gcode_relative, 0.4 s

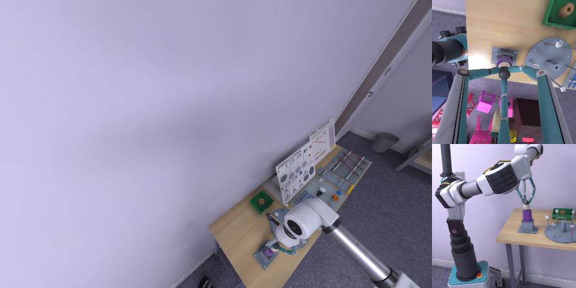R 477 -93 194, -1 0 -100, 75 -67 0, 21, tips 0 -16 198, 16 8 199, -15 9 199. Base. Camera 194 39 969, 61 40 -68, 55 -84 -1

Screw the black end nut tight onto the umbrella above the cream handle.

G91 G1 X0.4 Y-0.2 Z0.6 A-0.2 B-0.3 C-47.1 S6.8
